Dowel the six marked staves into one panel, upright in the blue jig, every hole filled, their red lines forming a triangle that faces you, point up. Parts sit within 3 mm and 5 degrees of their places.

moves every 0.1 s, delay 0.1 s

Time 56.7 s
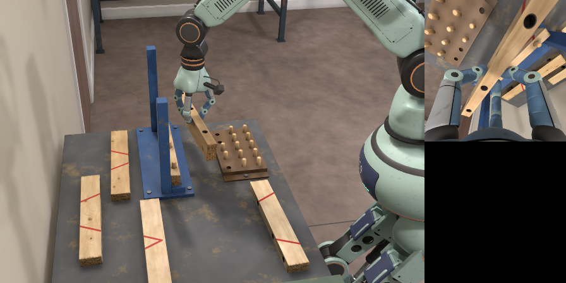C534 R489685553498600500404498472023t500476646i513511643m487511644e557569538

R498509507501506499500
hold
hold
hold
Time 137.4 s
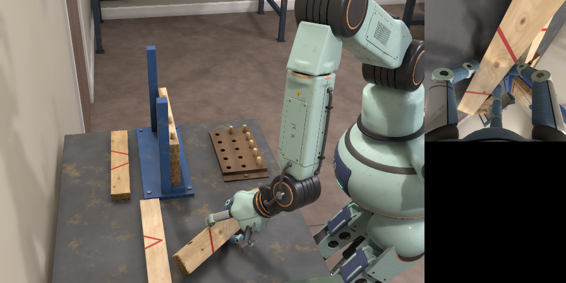C534 R511708474447574542442432546053t500460647i525519645m476519645e555578474

hold
hold
R500501500t500510498i496494498m503494499
R500501500500500499500t500504500i499498500m501498500
R501500499499500499500t500499500i501500500m499500500
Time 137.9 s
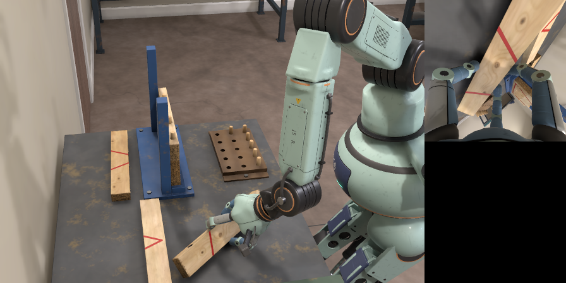C534 R511710474446573542442432545053t500460646i525520645m476520645e555581472

R501500499499500499500t500497500i503501500m497501500
R501500500499500498500t500496500i504501500m496501500
R501500499498500498500
R501499499497500497500t500501500
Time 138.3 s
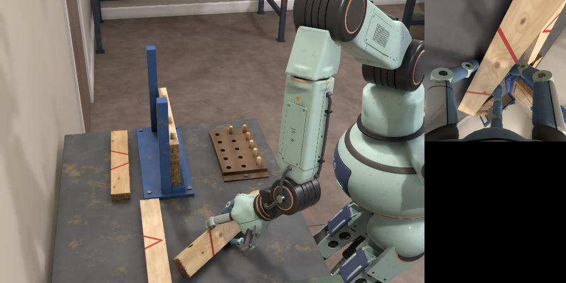C534 R511710474448575541441434546059t500457647i527522645m474522645e555580473

R502498498497500496500i502500500
R503497498496500494500
R504496497494500492500i501500500m499500500
R504495497493500491500
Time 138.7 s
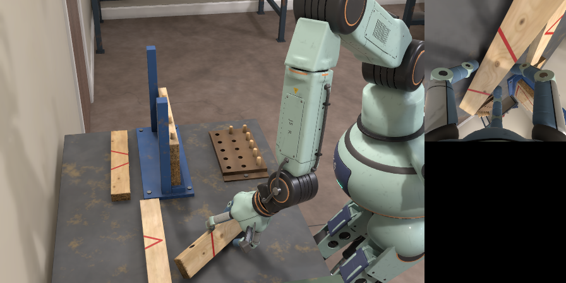C534 R512709473453580537437440549061t500458647i529522645m472523645e555577476

R506495497492500490500
R507495496491500489500i501500500m499500500
R506495495491500488500i503500501m496500501
R506495494491500488500i504500501m495500501
